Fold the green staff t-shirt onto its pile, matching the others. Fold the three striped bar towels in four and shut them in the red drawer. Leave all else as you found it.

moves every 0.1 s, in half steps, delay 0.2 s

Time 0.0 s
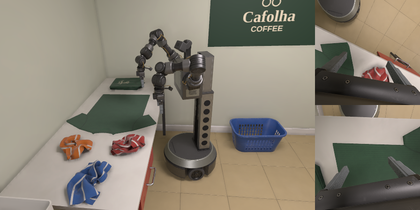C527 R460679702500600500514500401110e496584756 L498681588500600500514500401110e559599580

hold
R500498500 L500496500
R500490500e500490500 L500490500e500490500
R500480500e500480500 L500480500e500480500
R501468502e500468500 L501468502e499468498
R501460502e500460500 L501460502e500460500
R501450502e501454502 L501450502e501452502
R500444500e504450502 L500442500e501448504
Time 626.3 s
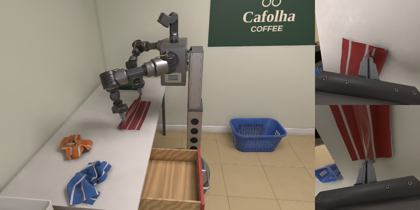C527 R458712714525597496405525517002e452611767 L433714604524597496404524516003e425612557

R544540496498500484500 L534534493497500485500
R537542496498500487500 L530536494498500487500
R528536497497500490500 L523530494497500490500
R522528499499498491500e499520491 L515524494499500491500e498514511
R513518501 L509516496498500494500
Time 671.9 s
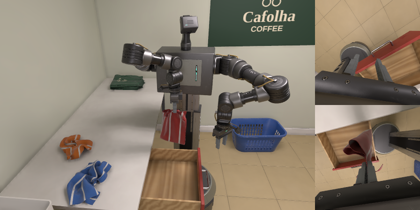C527 R521658536500600500512500599004e469564517 L584698502501600500419500442046e635603482

hold
hold
R498500501500502500500
hold
hold
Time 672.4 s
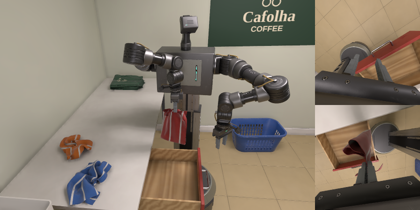C527 R521658537500600500514500599004e469564517 L584698502501600500419500442046e635603482

R500500500
hold
R500504500 L500504500
R500516500e498514501 L500516500e500516500
R500530500e498530501 L500532500e500532500
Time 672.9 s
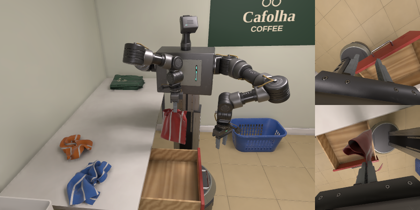C527 R521658537500600500514500599004e469564516 L584698502501600500419500442046e635603482

R500544500e498544501 L500546500e500546500
R499554498e500552497 L500554500e500554500
R500560500e502558496 L500558500e500558500
R500554500e500554497 L500554500e500554500
R500550500e499550498 L500550500e500550500
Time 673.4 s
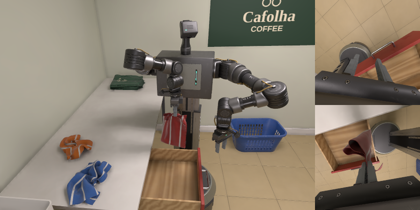C527 R521668537500600500515500599004e470576516 L584709502501600500419500442046e635615482

R500546500e498546501 L501546502e500546500
R500546500e498546501 L498544501e500546500
R501548502e500548500 L500548500e500548500
R500546500e498548501 L500548500e500548500
R500546500e498546501 L500546500e500548500
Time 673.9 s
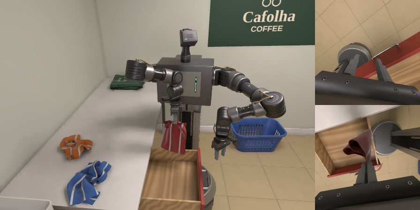C527 R521682537500600500515500599004e470588516 L584722502501600500419500442046e635627482

R500538500e495540503 L500538500e500542500
R500528500e496528505 L500528500e500530500
hold
hold
R500500503
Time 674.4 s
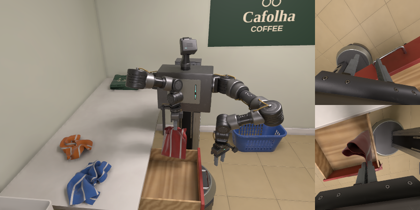C527 R521691537500600500514500599004e469597517 L584731502501600500419500442046e635636482

hold
hold
hold
hold
R500500500
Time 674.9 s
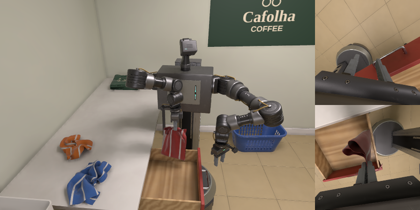C527 R521691537500600500514500599004e469596517 L584731502501600500419500442046e635636482

hold
hold
hold
hold
hold
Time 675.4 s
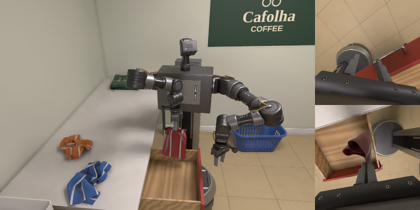C527 R521691537500600500514500599004e469597517 L584731502501600500419500442046e635636482

hold
hold
hold
hold
hold
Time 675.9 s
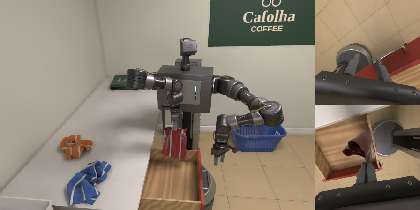C527 R521691537500600500514500599004e469597517 L584731502501600500419500442046e635636482

hold
hold
hold
hold
hold
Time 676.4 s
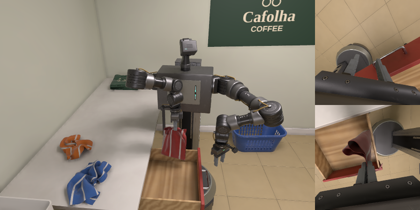C527 R521691537500600500514500599004e469597517 L584731502501600500419500442046e635636482

hold
hold
hold
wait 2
R500510500
R500524500
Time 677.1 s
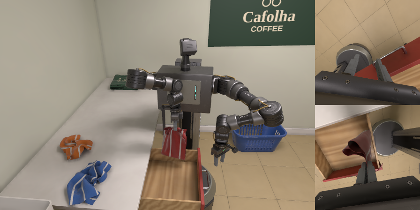C527 R521691537500600500514500599004e469597517 L584731502501600500419500442046e635636482

R500538500
R500544500
R500548500
R499550498
R499548498
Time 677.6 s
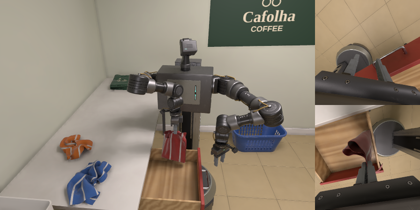C527 R521700537500600500514500599004e472605513 L584731502501600500419500442046e635636482

R499546496502500499500
R500540493
R498536487504500499500
R496532473506500498500
R493528463506500498500
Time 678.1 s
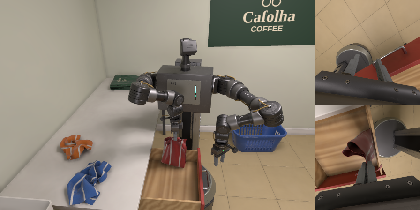C527 R521711535500600502514498599004e471616511 L584731502501600500419500442046e635636482

R492526454506500498500
R491526450507500500500
R494526450509502499500
R494526453506502498500
R494526457506500498500e490514500
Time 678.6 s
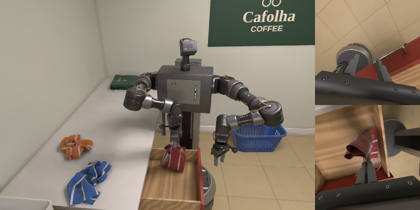C527 R519718524501600508514491599004e464623510 L584731502501600500419500442046e635636482

R494526457504500499500
R494528457504500499500
R495528459506500498500
R493528459507500500500
R494528460506500498500
